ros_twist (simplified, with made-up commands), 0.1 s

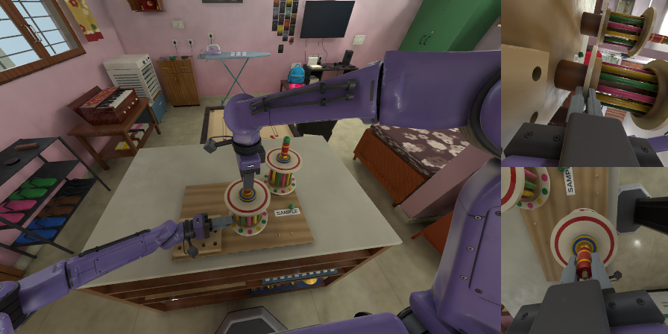R 453 -48 284, 0 0 -100, -100 -6 0, 25. L 442 26 80, 16 -98 -13, 2 -13 99, 9. Base. Camera 131 -12 661, 71 -10 -70, -14 -99 0

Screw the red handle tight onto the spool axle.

right_twist: {linear: {x: -0.007, y: 0.001, z: -0.002}, angular: {x: 0.00, y: 0.00, z: 1.88}}
right_gripper: {position: 0.040}
left_twist: {linear: {x: 0.000, y: 0.000, z: 0.000}, angular: {x: 0.00, y: 0.00, z: 0.00}}
left_gripper: {position: 0.006}
cmd_vel: {linear: {x: 0.000, y: 0.000}, angular: {z: 0.00}}
